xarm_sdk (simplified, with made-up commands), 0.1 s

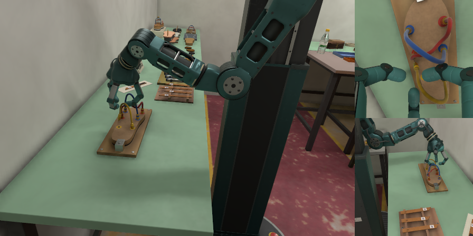R -1 -478 88, -3 -16 -99, 68 72 -14, 29, tips 0 -22 137, 20 11 137, -20 11 136. Base. Camera 757 -250 458, -89 -4 -46, -8 100 6
arm.set_servo_cartesian([-0.8, -478.0, 88.3, -172.0, 5.0, 137.4])
arm.set_gripper_position(166)
arm.move_thumb(0.0, -22.4, 136.7)
arm.move_index(19.8, 11.4, 136.7)
arm.move_middle(-19.9, 11.5, 136.5)
base.move(0.0, 0.0, 0.0)

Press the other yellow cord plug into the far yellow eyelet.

arm.set_servo_cartesian([2.3, -478.7, 66.5, -169.8, 8.9, 135.1])
arm.move_thumb(0.0, -23.1, 137.0)
arm.move_index(19.9, 11.1, 136.8)
arm.move_middle(-19.7, 11.0, 136.7)
